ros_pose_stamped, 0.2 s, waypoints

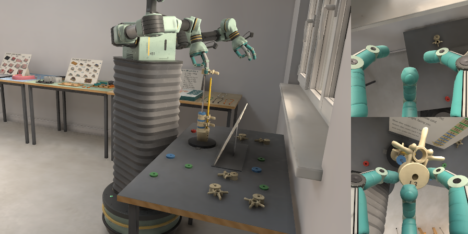R 446 20 379, 31 5 -95, 28 -96 4, 38, tips 0 -26 135, 27 20 148, 18 -11 95. L 447 410 437, 52 28 -81, 69 -70 20, 50, tips 0 34 139, 39 -23 147, 18 11 95. Base. Camera 1461 -1083 523, -71 66 -25, 67 74 5
right_pose: {position: {x: 0.4456, y: 0.0196, z: 0.3791}, orientation: {x: -0.977, y: -0.145, z: -0.158, w: 0.004}}
right_gripper: {position: 0.0377}
right_thumb: {thumb_x: 0.0000, thumb_y: -0.0257, thumb_z: 0.1352}
right_index: {index_x: 0.0271, index_y: 0.0205, index_z: 0.1479}
right_middle: {middle_x: 0.0178, middle_y: -0.0108, middle_z: 0.0952}
left_pose: {position: {x: 0.4474, y: 0.4100, z: 0.4370}, orientation: {x: -0.868, y: -0.387, z: -0.311, w: 0.024}}
left_gripper: {position: 0.0504}
left_thumb: {thumb_x: 0.0000, thumb_y: 0.0337, thumb_z: 0.1387}
left_index: {index_x: 0.0392, index_y: -0.0227, index_z: 0.1469}
left_middle: {middle_x: 0.0176, middle_y: 0.0106, middle_z: 0.0954}
base: {forward: 0.0000, left: 0.0000, turn_left: 0.000}

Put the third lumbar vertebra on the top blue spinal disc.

right_pose: {position: {x: 0.4453, y: 0.0192, z: 0.3638}, orientation: {x: -0.977, y: -0.145, z: -0.159, w: 0.004}}
right_gripper: {position: 0.0227}
right_thumb: {thumb_x: 0.0000, thumb_y: -0.0195, thumb_z: 0.1322}
right_index: {index_x: 0.0206, index_y: 0.0115, index_z: 0.1459}
right_middle: {middle_x: 0.0179, middle_y: -0.0109, middle_z: 0.0951}
left_pose: {position: {x: 0.4474, y: 0.4098, z: 0.4370}, orientation: {x: -0.868, y: -0.387, z: -0.311, w: 0.024}}
left_gripper: {position: 0.0501}
left_thumb: {thumb_x: 0.0000, thumb_y: 0.0336, thumb_z: 0.1387}
left_index: {index_x: 0.0399, index_y: -0.0228, index_z: 0.1466}
left_middle: {middle_x: 0.0175, middle_y: 0.0106, middle_z: 0.0954}
base: {forward: -0.0001, left: 0.0001, turn_left: 0.000}
